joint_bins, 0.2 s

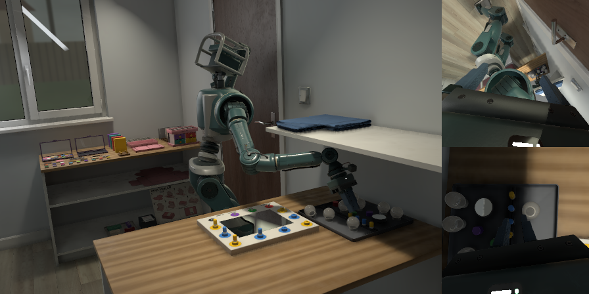R joints -4 56 19 80 -147 73 41, 387 -697 70, 25 -45 -86, -85 -52 3, 24. L joints 153 -6 76 125 20 104 126, 102 362 418, 14 -57 -81, 84 -37 40, 110. Torso joints 382. Base. Camera -273 -1961 618, 14 97 -21, 99 -16 -6

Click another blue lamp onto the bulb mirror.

142 128 115 117 128 126 125 56 128 128 128 128 128 128 128 255 128 128 128 128
